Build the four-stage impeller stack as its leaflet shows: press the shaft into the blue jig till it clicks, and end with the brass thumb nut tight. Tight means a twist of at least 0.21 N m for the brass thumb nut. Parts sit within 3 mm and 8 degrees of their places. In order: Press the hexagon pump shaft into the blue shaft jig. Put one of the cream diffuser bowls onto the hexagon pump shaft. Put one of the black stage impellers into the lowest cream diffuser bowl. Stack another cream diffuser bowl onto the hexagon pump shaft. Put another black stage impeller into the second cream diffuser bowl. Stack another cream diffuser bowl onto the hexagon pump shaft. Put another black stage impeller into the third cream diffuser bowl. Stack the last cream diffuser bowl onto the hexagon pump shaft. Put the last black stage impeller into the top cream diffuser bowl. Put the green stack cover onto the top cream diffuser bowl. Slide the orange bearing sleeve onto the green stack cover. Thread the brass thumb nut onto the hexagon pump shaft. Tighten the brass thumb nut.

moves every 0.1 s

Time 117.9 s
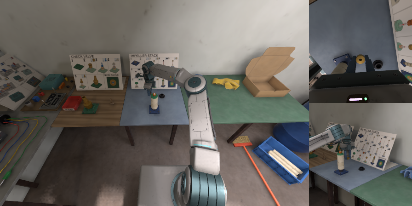C548 R491660421500600500517500599025e548590355

R501474494500445500500
R503475493500445500500e511496497
R503476491500445499500
R504478490500445499500
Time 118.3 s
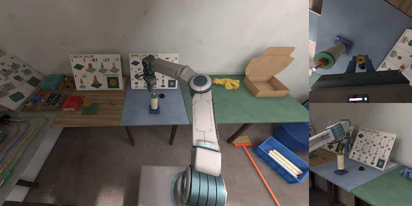C548 R491649418500600500441500580025e552587354

R504478489499444499500
R506479488499444499500
R507479487499445500500
R507479484500445500500
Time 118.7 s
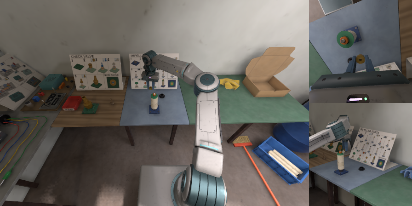C548 R494640413500600500401500512025e557584352

R508480483500448500500e517497495
R508481482500452499500e517497494
R508485482499459499500e514497495
R507488482499468500500e515497494
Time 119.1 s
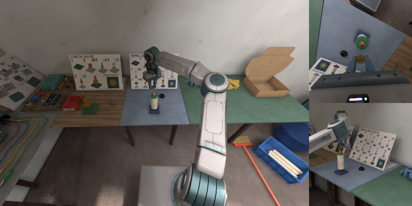C548 R497633406500600500413500450025e564582349

R506493485500480500500
R504497490500491500500
R501499494
hold
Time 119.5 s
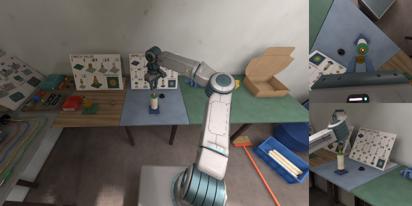C548 R499631401500600500428500430025e568581347

R500500499
hold
hold
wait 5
R501500497500497500500
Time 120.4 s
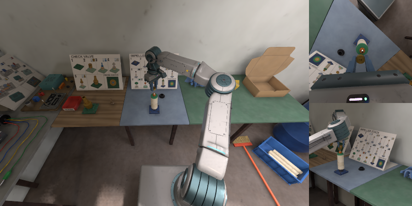C548 R499631400500600500428500430025e568581347

R501501494500495500500
R502502493500494500500
R502503494500493500500
R501505495500495500500
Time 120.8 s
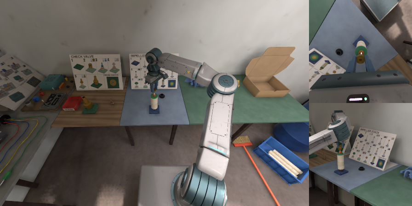C548 R499632398500600500435500424025e570581347

R500506497500497500500
R500505499
R501504500
R501504499
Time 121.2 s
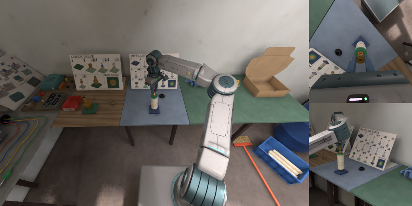C548 R499634397500600500436500423025e571582347

R500504499
R500503500
R500503501
R500503500
